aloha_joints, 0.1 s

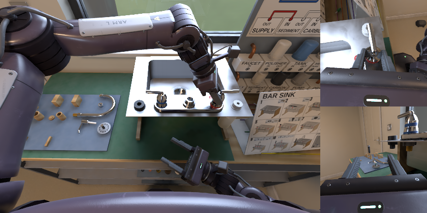R joints -32 59 -35 129 6 33 20, 290 -34 184, 46 86 19, 88 -47 0, 66. L joints 105 4 -97 82 -49 28 77, 447 -208 279, -14 -58 -80, -97 24 0, 35. Torso joints 764. Base. Head 0 53. Camera 128 -2 647, 60 0 -80, 0 -100 0
[1.830, 0.072, -1.696, 1.427, -0.856, 0.489, 1.352, 0.32, -0.553, 1.032, -0.608, 2.257, 0.107, 0.583, 0.348, 0.60, 0.764, 0.000, 0.000, 0.000, 0.001, 0.925]

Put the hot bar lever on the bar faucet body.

[1.815, 0.071, -1.704, 1.427, -0.851, 0.475, 1.347, 0.23, -0.552, 1.032, -0.607, 2.256, 0.107, 0.584, 0.349, 0.60, 0.764, 0.000, 0.000, 0.000, 0.001, 0.924]
